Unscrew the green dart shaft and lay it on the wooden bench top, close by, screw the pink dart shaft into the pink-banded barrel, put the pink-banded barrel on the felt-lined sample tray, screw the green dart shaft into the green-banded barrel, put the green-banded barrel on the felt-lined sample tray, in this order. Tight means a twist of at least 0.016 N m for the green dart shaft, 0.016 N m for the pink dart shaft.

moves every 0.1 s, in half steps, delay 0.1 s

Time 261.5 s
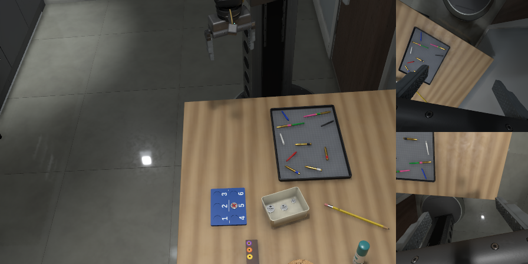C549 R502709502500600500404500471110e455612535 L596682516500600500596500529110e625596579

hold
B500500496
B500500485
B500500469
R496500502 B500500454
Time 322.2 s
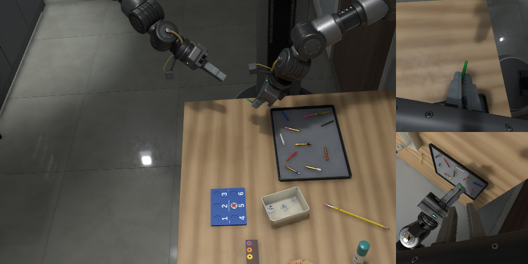C549 R494731501576557469475570567018e404677573 L519753490457588518538500592004e604669498

L506544473485502464500
R497496500 L505546474484502465500
L502548477484502465500
L501550482485500466500
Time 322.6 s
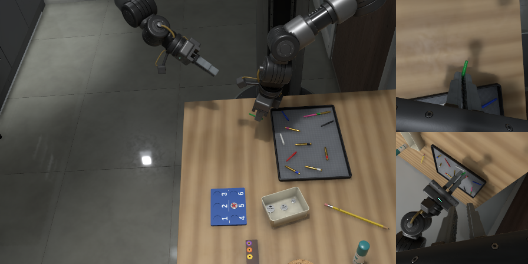C549 R490729503576557470475570567018e403674576 L520763484482598508539500592004e585668503

L497546489490500476500e427542530
L497544494493502487500e459548516
L500536497e483540506
L501526499499500499500e492528503
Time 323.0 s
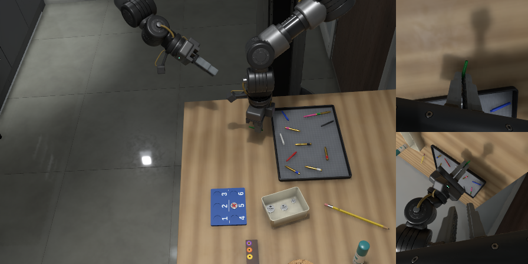C549 R489729503576557470475570567018e403674577 L520773481499600501540500592004e570675509

L503518500e497518500
L500512503500500500510e500510500
L500504500500500500509e501504501
hold
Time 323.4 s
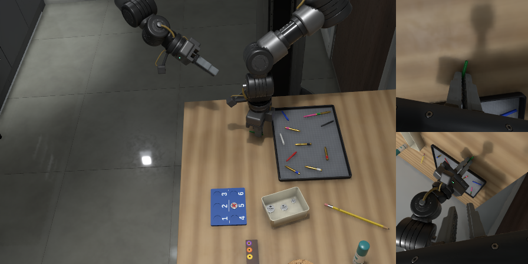C549 R490728503576557470475570567018e403674576 L520777481500600500540500592004e569680509

hold
L500500500
hold
hold
R501500501514510494500 L500488500
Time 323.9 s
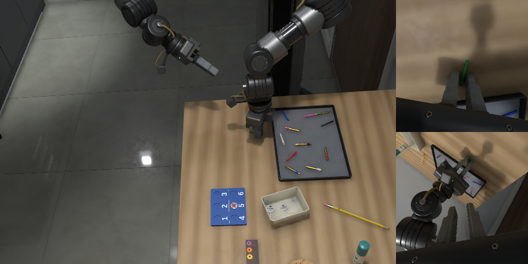C549 R490728503576557470475570567018e403674576 L520777481500600500540500592013e569680509

R501500501531524488500 L501476501500498500500
R500500500551538482500 L513460504500494500500
R500500500565548476500 L527454509500488500509
R503498500574556471500 L550462514500478500500
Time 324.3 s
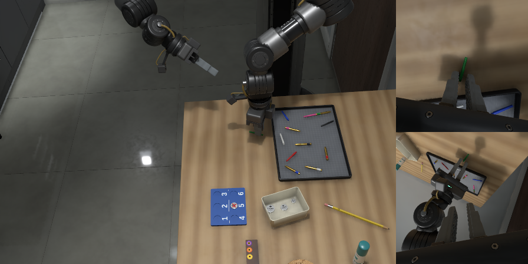C549 R490729503576557470492555583018e403675577 L521773481500600500538500592013e571676508

R503500500580560469500e497504500 L570478520500470500500
R501500499581562467500 L585490526500468500500
R501500499580562469500 L594496529500468500500
R499500501581562467500 L600500532503468500500
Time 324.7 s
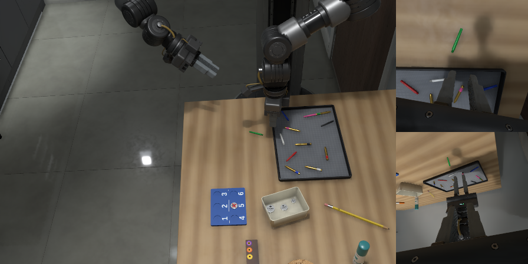C549 R490728503576557470538499593018e403677577 L535767485500600499520501598022e587671502

R501498501580560469500 L603502532503470500500
R500500500579558470500 L603504532501472499500
R501500499572554472500 L595504530500474500500
R500500500557544477500e499502499 L585502526501478499500
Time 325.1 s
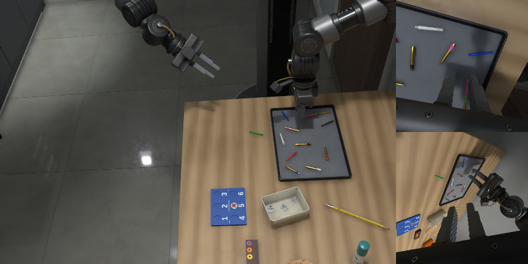C549 R490728503576557470564442551018e402679577 L556767492500600499498501600022e610671498

R499498501541530484500 L573500522501484499500
R499500501522516491500 L554498519
L536498512
L517498505500498500500
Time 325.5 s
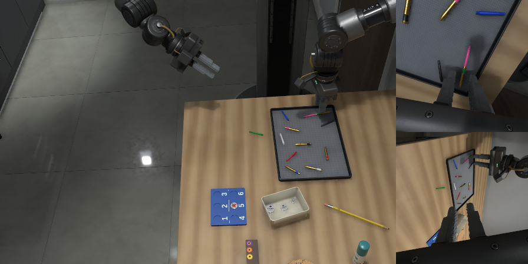C549 R490728503576557470563423514018e402680577 L572768497500600500486500599022e626671498

hold
L500500500
hold
L500502500500500500492
L500508500
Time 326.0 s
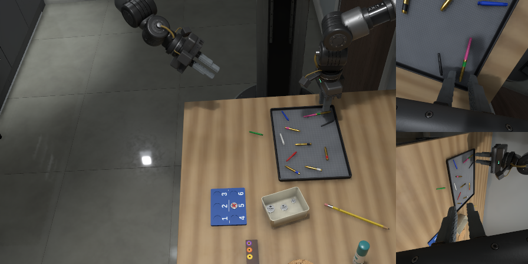C549 R490729503576557470563423513018e402680577 L574767497500600500485500599022e628671498

L501518501
L500528503
L499532501
L500528500
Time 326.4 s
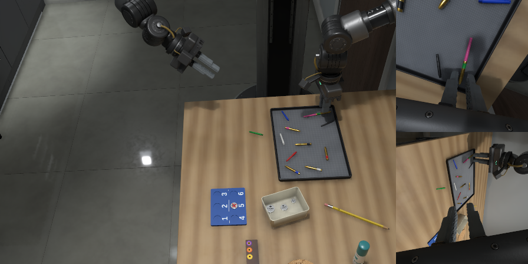C549 R490728503576557470563423513018e402680577 L574771497500600500485500599014e628673498

L501520501
L500512500
L500508500
hold
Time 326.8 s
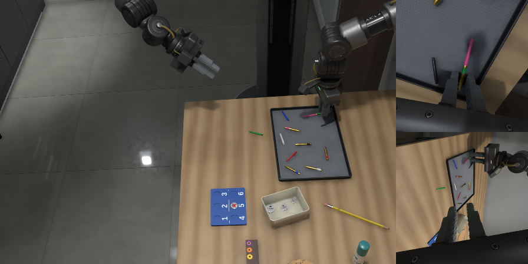C549 R490728503576557470563423513018e402680577 L574776497500600500485500599014e627677498

hold
L500500500500498500486
hold
hold
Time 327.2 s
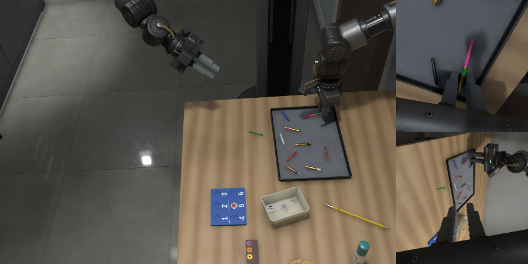C549 R490729503576557470563423513018e402680577 L574776497500600499484501599014e627677498

hold
hold
hold
R503502500513510495500 L500490500
R507504498529522489500 L500478500501502501500
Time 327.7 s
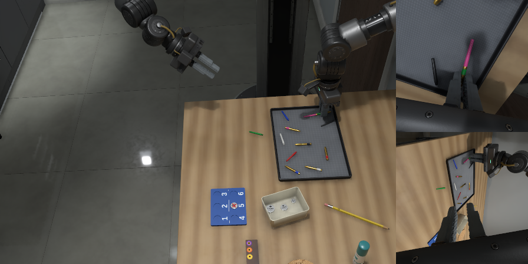C549 R490729503576557470563423513018e402680577 L574776497500600499484501599006e627677498

R510506498548536482500 L493462499503504503500
R513506495560546475500 L482454496503508506500
R513508495570554473500 L463456492505514515500
R513510495574556471500e505508489 L447464488506520522500e509482503
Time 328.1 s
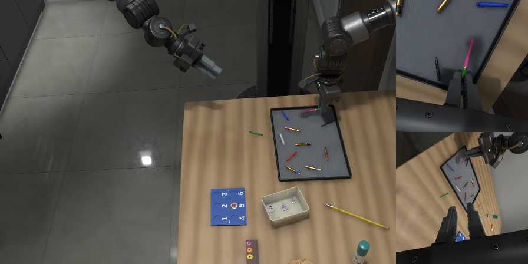C549 R492730502576557470551418474018e403682576 L572769497498600501487499599006e628673498

R514510494576558470500 L436470486508522524500
R514510494577558469500 L428474486508522527500
R513510495577558469500 L419476486506522528500
R513510495579558470500 L416478486505522527500
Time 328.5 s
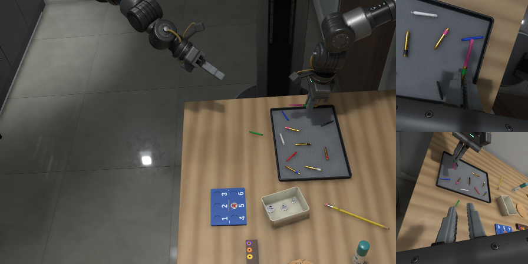C549 R494732501576557469511442419018e405685573 L559762494481598508503493600006e628671498

R514510494579558470500 L416478486502520527500
R514510494579560470500e508512488 L413480486501520528500
R515510495577558469500e507510490 L416482489501520528500
R514508494577558469500 L419480492501520528500
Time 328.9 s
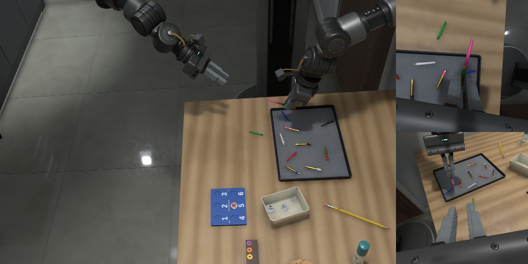C549 R497734500576558470464498407018e406689571 L541758491464592514520493598006e622674498

R513510495579558470500 L424480496499518527500
R513510495579558470500 L431478497499516524500
R515510495577560469500 L443478501498512517500
R515510495576558470500 L459482505499506510500
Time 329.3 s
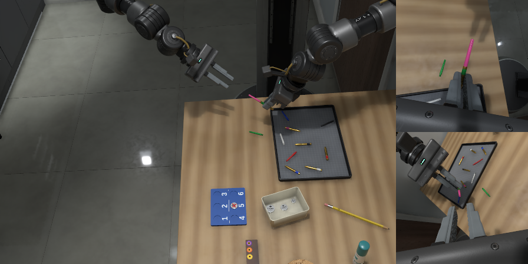C549 R500736499576558470437554444018e408692569 L525754490450584520535498594006e616677497

R513508495574556471500e510514490 L473484508
R511508497567552473500e508510491 L483488506
R511506497553540479500 L490492504
R507506498538528484500 L494494503
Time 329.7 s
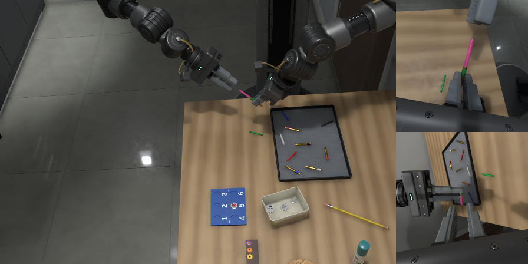C549 R503738498576558469442581507018e410696567 L518750491447582521537500593006e612677497

R503502497520516491500
hold
hold
R501500501500500500500
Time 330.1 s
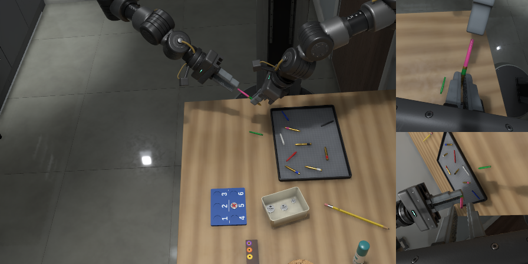C549 R504739497576557469450582530018e411697566 L517750492447582521537500593006e612676497

L500500500
R500500500500500500495
R506504497
R513508495
R520514494
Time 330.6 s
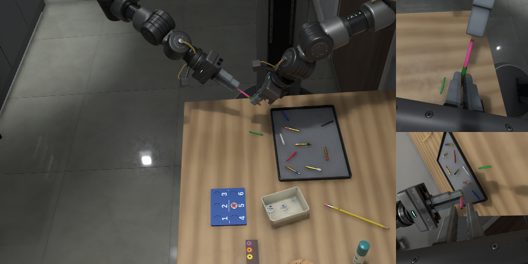C549 R505740497576557469450582530013e411698566 L517750492447582521537500593006e612676497

R522514491
R518512493
R510506496
R504502498
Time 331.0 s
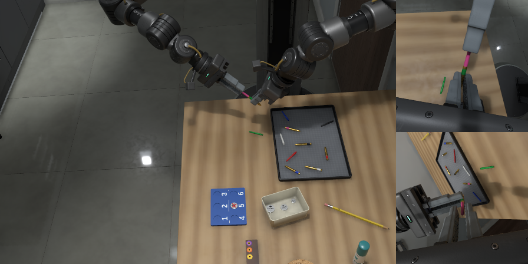C549 R509742495576557469450582530013e414700563 L517750492447582521537500593006e612676497

R500500500
hold
R500500500500500500487
hold
hold
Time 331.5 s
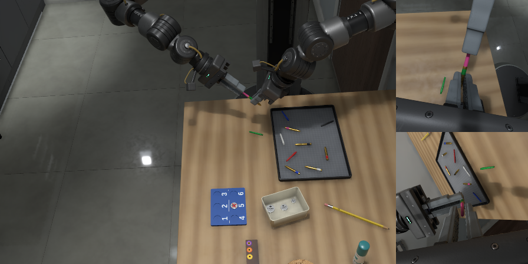C549 R509742495576557469450582530013e414700563 L517750492447582521537500593006e612676497

hold
hold
hold
R500500500494496503500
R500498500465474514500
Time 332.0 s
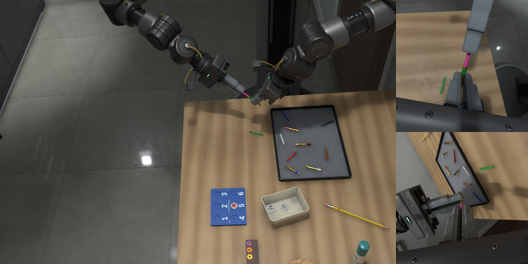C549 R509742495576557469450582530004e414700563 L517750492447582521537500593006e612676497

R500498500433448527500
R500498500416436533500e497480497
R501500501413436533500
R500500500412434535500
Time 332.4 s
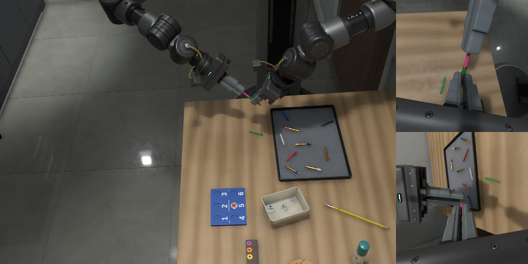C549 R509742495576557470436574480004e414698562 L517750492447582521537500593006e612676497

R500500500413434536500
R500498500413434536500e498480496
R501498501412434535500
R500498500413434533500
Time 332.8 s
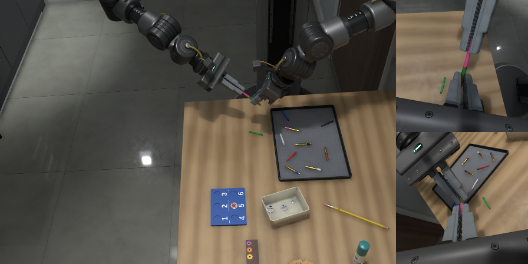C549 R509742495576558470449524417004e413695562 L517750492447582521537500593006e612676497

R500500500413434533500e497482500
R500500500413436533500
R501500501412436535500
R501498501414436534500
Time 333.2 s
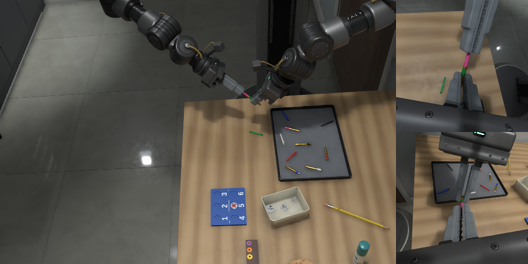C549 R509742495576557470496457410004e413691561 L517750492447582521537500593006e612676497

R500498500413434536500e501476493
R500500500413434533500
R501500501413434533500
R500498500413434533500
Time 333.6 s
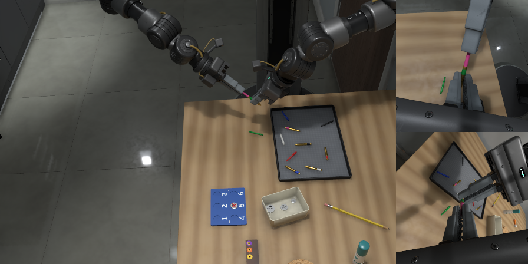C549 R509743495576558470545420461004e413687560 L517750492447582521537500593006e612677497

R501498501412434535500e503480494
R500500500412434535500
R500500500414436534500
R500500500413434533500
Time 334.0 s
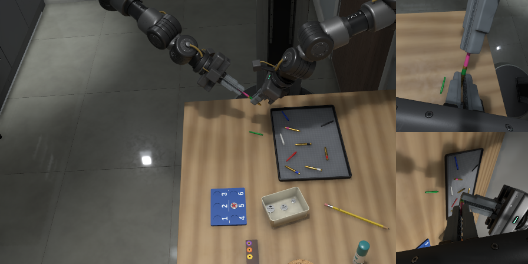C549 R509742495576557469565435539004e414684560 L517750492447582522537500593006e612676497

R500500500413436533500e503482494
R500500500414436534500
R501498501414434534500
R501500501414434534500
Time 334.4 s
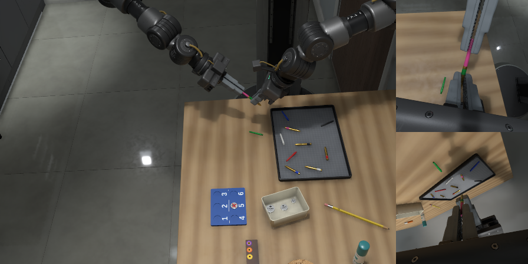C549 R508742495576557469542493591004e414680559 L517750492447582521537500593006e612676497

R500500500413434533500
R500500500413436533500e506480494
R500498500420440531510
R501498501448460522509
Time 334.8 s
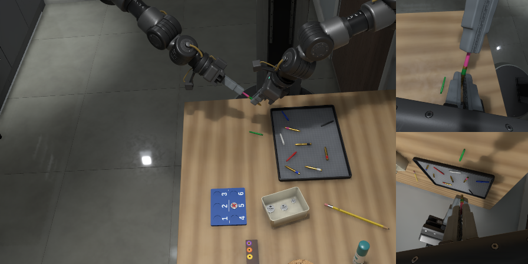C549 R509742495576557469492556583004e415677558 L517750492447582521537500593006e612676497

hold
R500500500497498500500
hold
hold
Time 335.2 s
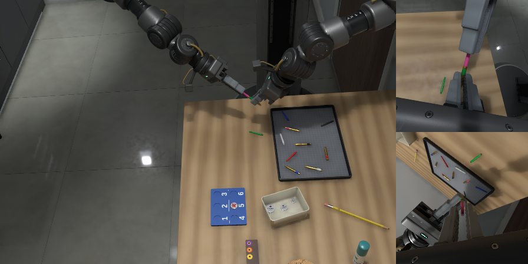C549 R509742495576557470472571565013e415675557 L517750492447582521537500593006e612676497

hold
hold
hold
R499500501535526486500
R499500501570552473500
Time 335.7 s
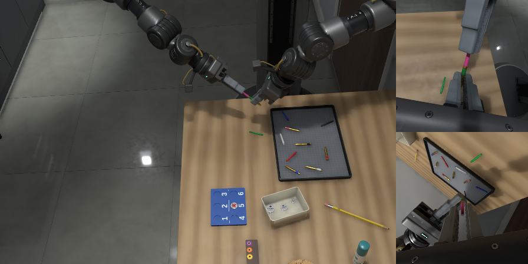C549 R509742495576557470474570567013e415675557 L517750492447582521537500593006e612676497

R500500500587564467500
R500500500586564466500
R500500500587566467500e496516504
R501500501587566467500
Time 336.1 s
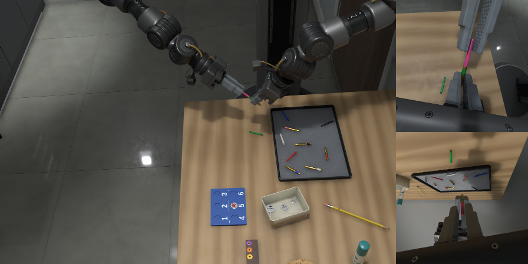C549 R508742495576557470525516595013e414679559 L517750492447582521537500593006e612676497

R503498500586566466500e499510501
R500500500586566466500
R499500501587566467500
R499500501587564467500
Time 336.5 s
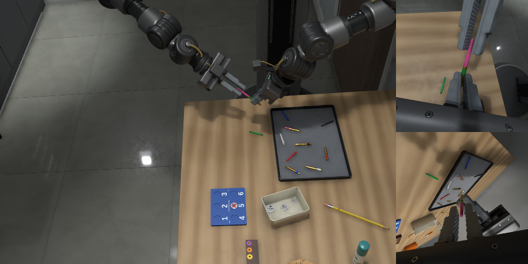C549 R509742495576557469561452563013e414682559 L517750492447582521537500593006e612676497

R500500500587566464500
R501500499586566466500
R500500500586564466500e500510500
R500498500586564466500
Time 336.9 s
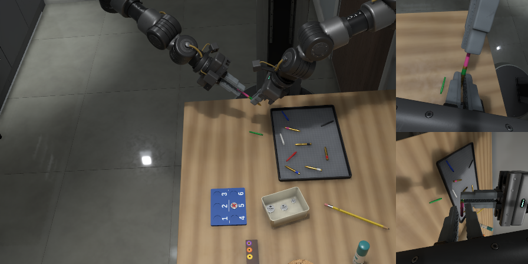C549 R509742495576557469557418489013e413686561 L517750492447582521537500593006e612676497

R500500500587564467500
R501500501588566465500
R501500501587566467500
R500500500584564467500
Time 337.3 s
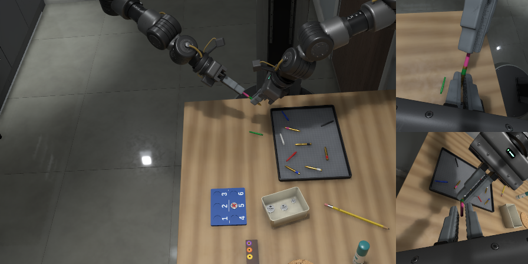C549 R508742495576557469515439422013e413689561 L517750492447582521537500593006e612676497

R500500500586564466500e500512503
R500500500586564466500
R500498500588566465500
R500500500588566465500
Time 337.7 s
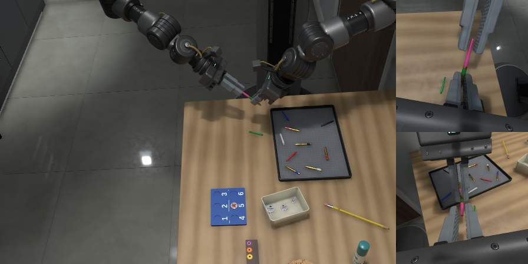C549 R508742495576557469463499407013e413692562 L517750492447582521537500593006e612676497

R500500500586564466500
R500500500586564466500e501512501
R500500500584564467500
R500500500580562469500
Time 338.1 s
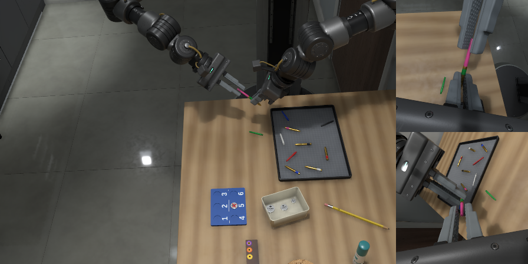C549 R508742495576557469436559451013e413696562 L517750492447582521537500593006e612676497

R501500501553540479500
hold
hold
R500500500500500500487
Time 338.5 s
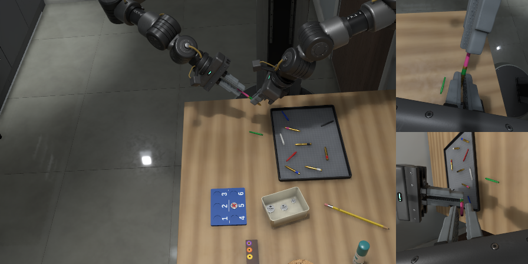C549 R508742495576558469437577488013e414698563 L517750492447582521537500593006e612676497

hold
hold
hold
R500500500493496502500
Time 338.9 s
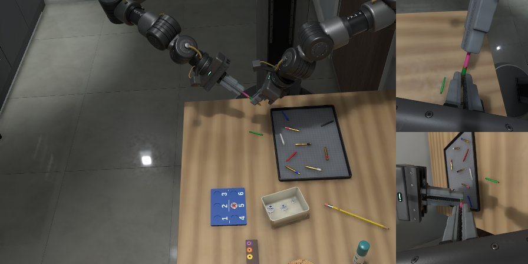C549 R508742495576557469437577489004e414698563 L517750492447582521537500593006e612676497

R500498500465474514500
R500498500433448527500e500482494
R500500500419438533500
R500500500413436533500
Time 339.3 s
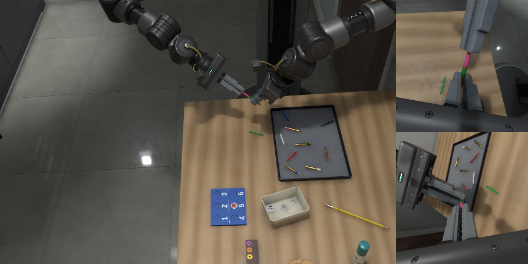C549 R508742495576557470436559450004e413697562 L517750492447582521537500593006e612676497

R500500500412434535500
R500498500413436536500e498478496
R500498500413436536500
R501498501413436533500
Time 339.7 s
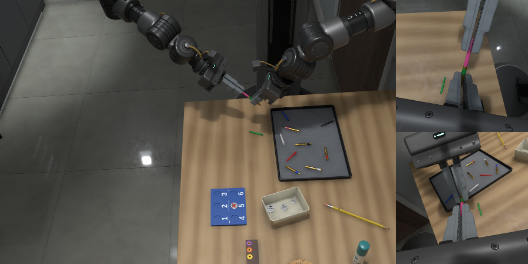C549 R508742495576558469465497406004e413694562 L517750492447582521537500593006e612676497

R501500501413434533500
R500500500414434534500e500482497
R500500500413434536500
R500500500413436533500
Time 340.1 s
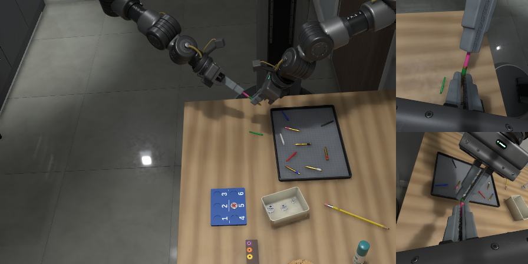C549 R508742495576557470517437424004e413690561 L517750492447582521537500593006e612676497

R501500501413436533500e499480499
R500498500414436534500
R500498500414436534500
R501500501414434534500
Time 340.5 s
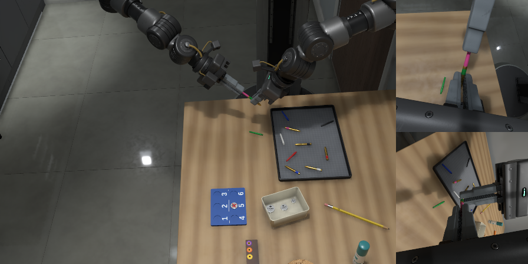C549 R508742495576558469558419491004e413686560 L517750492447582521537500593006e612676497

R500500500412434535500
R500500500412434535500e503482494
R500500500416436533500
R500500500414436534500
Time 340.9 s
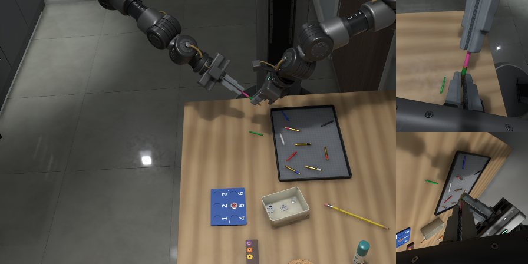C549 R508742495576557469561454564004e413683560 L517750492447582521537500593006e612676497

R500500500413434533500
R500500500414436534500e506480494
R500500500413436536500
R501500501413434536500
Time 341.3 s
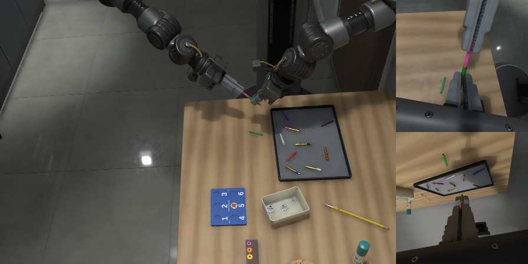C549 R508742495576557469525518595004e414680559 L517750492447582521537500593006e612676497

R500500500414434534500
R500500500420438531510e507480493
R500500500448462520509
R500500500480486506500
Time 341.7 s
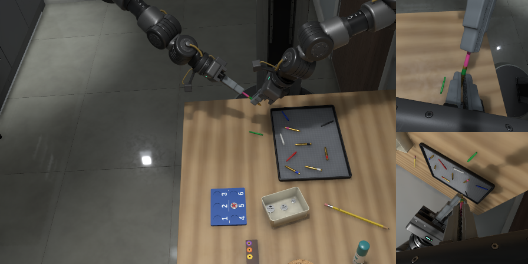C549 R508742495576557470475569568009e415676558 L517750492447582521537500593006e612676497

hold
hold
hold
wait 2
R500500500535526486500
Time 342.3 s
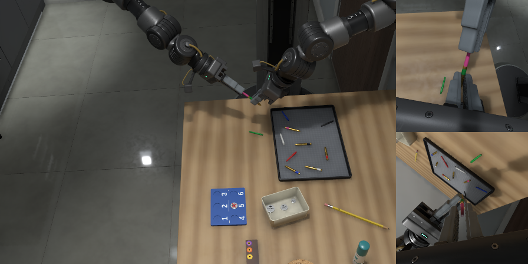C549 R508742495576557470473571565013e415675558 L517750492447582521537500593006e612676497

R500500500570554473500
R500500500586564468500
R500498503587564467500e496512504
R500498500586564466500
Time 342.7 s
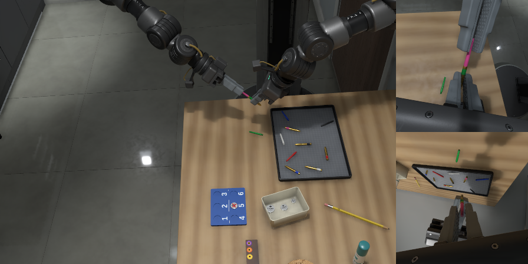C549 R508742495576558470512533594013e414678558 L517750492447582521537500593006e612676497

R501500501588566465500
R500500500587566467500
R500500500586566466500e497514503
R500500500586566466500
